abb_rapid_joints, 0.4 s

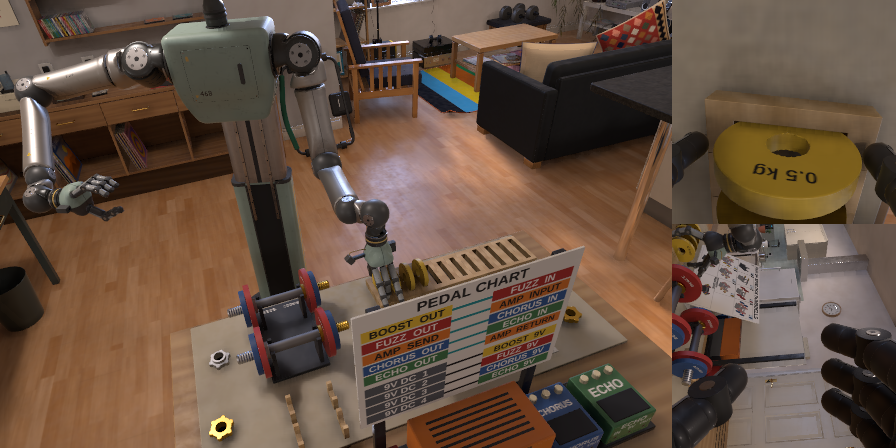R joints 36 85 -75 103 17 65 66, 440 -276 370, 18 98 4, -1 -4 100, 45, tips 0 -32 145, 23 31 146, 0 31 146, -23 31 147. L joints 9 6 13 88 45 -95 -40, 487 418 60, 8 2 -100, -94 -33 -8, 95, tips 0 59 145, 23 -101 131, 0 -54 147, -23 -100 131. Torso joints 922. Base. Camera 1453 372 980, -81 -5 -59, -1 100 -8
T_ROB_R: MoveAbsJ [35.7,85.5,-75.2,103.0,17.2,64.8,65.9], vmax, fine, tool0;
T_ROB_R: g_MoveTo 44.9;
T_ROB_R: Set_thumb [0.0,-32.0,145.1];
T_ROB_R: Set_index [23.0,30.8,146.1];
T_ROB_R: Set_middle [0.0,30.6,146.3];
T_ROB_R: Set_ring [-23.0,30.5,146.5];
T_ROB_L: MoveAbsJ [8.9,5.9,13.4,88.3,44.9,-95.0,-39.7], vmax, fine, tool0;
T_ROB_L: g_MoveTo 95.1;
T_ROB_L: Set_thumb [0.0,58.8,145.1];
T_ROB_L: Set_index [23.0,-100.5,131.0];
T_ROB_L: Set_middle [0.0,-54.0,146.7];
T_ROB_L: Set_ring [-23.0,-100.3,131.2];
Set_torso [922.0];
Set_base [0.0,0.0,0.0];

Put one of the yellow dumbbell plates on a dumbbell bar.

T_ROB_R: g_MoveTo 45.6;
T_ROB_R: Set_thumb [0.0,-32.4,145.2];
T_ROB_R: Set_index [23.0,30.9,146.0];
T_ROB_R: Set_middle [0.0,30.7,146.2];
T_ROB_L: MoveAbsJ [9.0,5.6,13.8,87.9,44.8,-94.5,-39.9], vmax, fine, tool0;
T_ROB_L: g_MoveTo 70.3;
T_ROB_L: Set_thumb [0.0,45.1,145.3];
T_ROB_L: Set_index [23.0,-102.7,128.2];
T_ROB_L: Set_middle [0.0,-41.0,146.8];
T_ROB_L: Set_ring [-23.0,-102.4,128.4];
Set_base [0.0,-0.1,0.0];
